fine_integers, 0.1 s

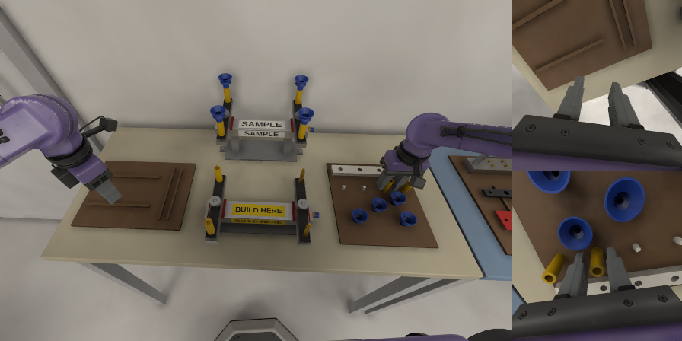R 494 -406 889, 0 0 -100, 9 100 0, 30. L 437 318 1002, 0 0 -100, -64 -77 0, 38. Base. Camera 125 -4 1464, 61 -3 -79, -5 -100 0
49422,-40621,88902,-1448,-31360,-38,3002,43681,31768,100242,29529,-10678,65,3753,0,0,0

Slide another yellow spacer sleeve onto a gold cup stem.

49421,-40626,88903,-1455,-31362,-48,2,43690,31764,100236,29528,-10678,61,3753,0,1,-2
